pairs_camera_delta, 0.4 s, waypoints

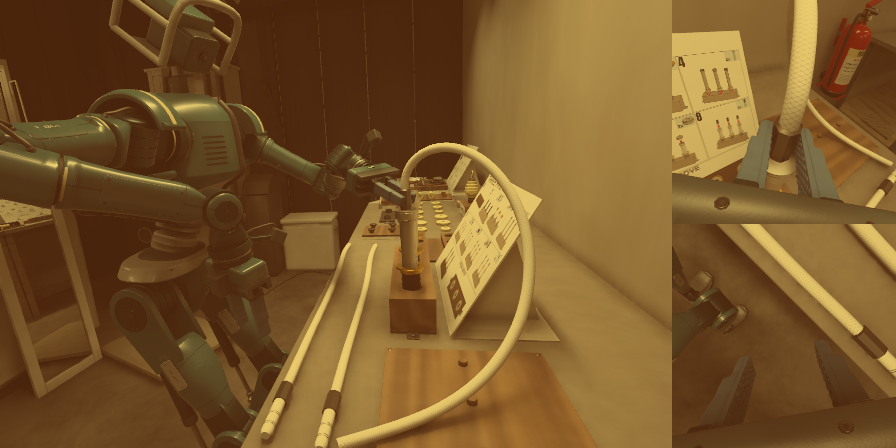R -144 169 666, 17 93 34, 73 11 -68, 55. L 136 -52 774, 59 46 -66, -80 22 -57, 22. Base. Camera 388, -7 -97 -23

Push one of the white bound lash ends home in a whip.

R: position x=+0 y=+0 z=+0 | L: position x=+11 y=+4 z=-4 rotation rx=+0.4 ry=+0.1 rz=+0.1 grip=-21
